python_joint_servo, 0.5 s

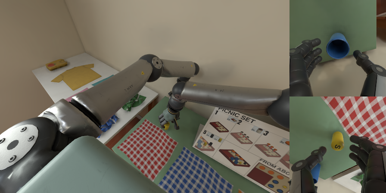R joints 98 -5 -115 84 -62 6 46, 499 97 81, 6 6 -100, -70 72 0, 53, tips 0 -35 145, 23 35 146, 0 35 147, -23 34 147. L joints 95 -1 -133 41 -62 35 17, 692 116 89, -1 0 -100, 52 85 0, 72, tips 0 45 145, 23 -45 147, 0 -44 147, -23 -45 147. Torso joints 772. Base. Head 32 46. Camera 126 43 680, 59 36 -72, 52 -85 0
right.servo_j([1.710, -0.089, -2.005, 1.470, -1.077, 0.113, 0.807])
right.gripper.move(0.053)
right.move_thumb(0.000, -0.035, 0.145)
right.move_index(0.023, 0.035, 0.146)
right.move_middle(0.000, 0.035, 0.147)
right.move_ring(-0.023, 0.034, 0.147)
left.servo_j([1.664, -0.019, -2.329, 0.723, -1.090, 0.616, 0.305])
left.gripper.move(0.072)
left.move_thumb(0.000, 0.045, 0.145)
left.move_index(0.023, -0.045, 0.147)
left.move_middle(0.000, -0.044, 0.147)
left.move_ring(-0.023, -0.045, 0.147)
torso.move(0.772)
base.move(0.000, 0.000, 0.000)
head.move(0.551, 0.799)

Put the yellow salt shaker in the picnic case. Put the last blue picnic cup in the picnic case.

right.servo_j([1.657, -0.101, -2.036, 1.438, -1.045, 0.071, 0.790])
right.gripper.move(0.050)
right.move_index(0.023, 0.034, 0.147)
right.move_middle(0.000, 0.033, 0.147)
right.move_ring(-0.023, 0.033, 0.147)
left.servo_j([1.613, -0.036, -2.346, 0.676, -1.060, 0.609, 0.305])
left.gripper.move(0.074)
left.move_thumb(0.000, 0.047, 0.145)
left.move_index(0.023, -0.046, 0.147)
left.move_middle(0.000, -0.045, 0.147)
left.move_ring(-0.023, -0.046, 0.147)
head.move(0.548, 0.798)
